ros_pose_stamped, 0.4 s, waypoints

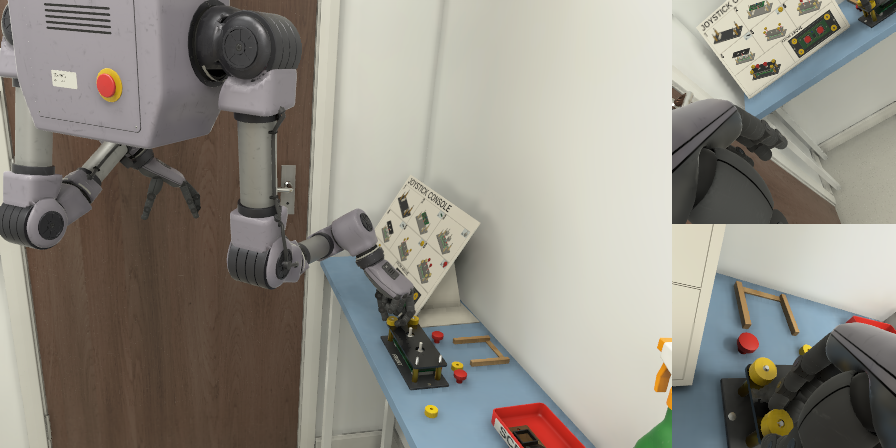R 379 -373 864, 1 1 -100, -3 -100 -1, 17, tips 14 30 124, 22 62 125, 5 62 125, -12 42 56, -28 40 51. L 320 189 1018, 0 0 -100, -70 72 0, 96, tips 15 12 123, 26 -105 124, 5 -106 125, -16 -106 122, -40 -102 103. Base. Camera -721 -684 1484, 87 37 -34, 41 -91 6
right_pose: {position: {x: 0.3791, y: -0.3730, z: 0.8643}, orientation: {x: -1.000, y: 0.013, z: -0.007, w: 0.003}}
right_gripper: {position: 0.0169}
right_thumb: {thumb_x: 0.0142, thumb_y: 0.0302, thumb_z: 0.1240}
right_index: {index_x: 0.0218, index_y: 0.0620, index_z: 0.1253}
right_middle: {middle_x: 0.0050, middle_y: 0.0622, middle_z: 0.1252}
right_ring: {ring_x: -0.0117, ring_y: 0.0423, ring_z: 0.0559}
right_little: {little_x: -0.0276, little_y: 0.0397, little_z: 0.0512}
left_pose: {position: {x: 0.3196, y: 0.1894, z: 1.0185}, orientation: {x: 0.376, y: -0.927, z: 0.001, w: 0.001}}
left_gripper: {position: 0.0960}
left_thumb: {thumb_x: 0.0150, thumb_y: 0.0120, thumb_z: 0.1231}
left_index: {index_x: 0.0259, index_y: -0.1054, index_z: 0.1244}
left_middle: {middle_x: 0.0050, middle_y: -0.1062, middle_z: 0.1253}
left_ring: {ring_x: -0.0161, ring_y: -0.1064, ring_z: 0.1217}
left_little: {little_x: -0.0397, little_y: -0.1020, little_z: 0.1032}
base: {forward: 0.0000, left: 0.0000, turn_left: 0.000}

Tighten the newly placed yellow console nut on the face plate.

right_pose: {position: {x: 0.3802, y: -0.3714, z: 0.8646}, orientation: {x: -0.987, y: 0.158, z: -0.001, w: -0.002}}
right_gripper: {position: 0.0022}
right_thumb: {thumb_x: 0.0174, thumb_y: 0.0474, thumb_z: 0.1182}
right_index: {index_x: 0.0208, index_y: 0.0506, index_z: 0.1216}
right_middle: {middle_x: 0.0050, middle_y: 0.0535, middle_z: 0.1207}
right_ring: {ring_x: -0.0116, ring_y: 0.0425, ring_z: 0.0557}
right_little: {little_x: -0.0275, little_y: 0.0399, little_z: 0.0510}
left_pose: {position: {x: 0.3199, y: 0.1895, z: 1.0186}, orientation: {x: 0.376, y: -0.927, z: 0.002, w: 0.001}}
base: {forward: 0.0000, left: -0.0001, turn_left: 0.000}
